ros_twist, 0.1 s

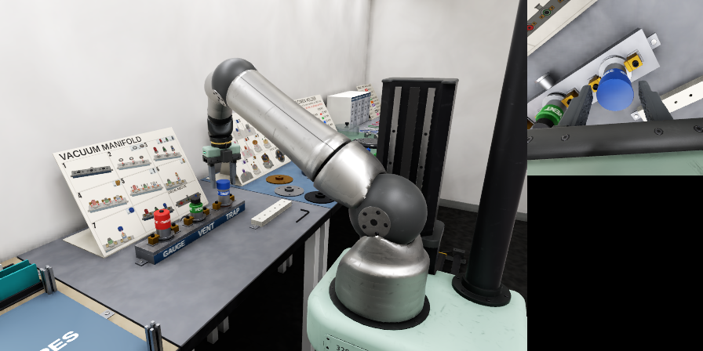R -264 -573 116, 0 0 -100, -89 46 0, 58. Base. Camera 582 109 494, -81 -50 -31, -53 85 -1

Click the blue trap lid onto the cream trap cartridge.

twist: {linear: {x: 0.025, y: 0.044, z: 0.120}, angular: {x: 0.00, y: 0.00, z: 0.00}}
gripper: {position: 0.062}
cmd_vel: {linear: {x: 0.000, y: 0.000}, angular: {z: 0.00}}
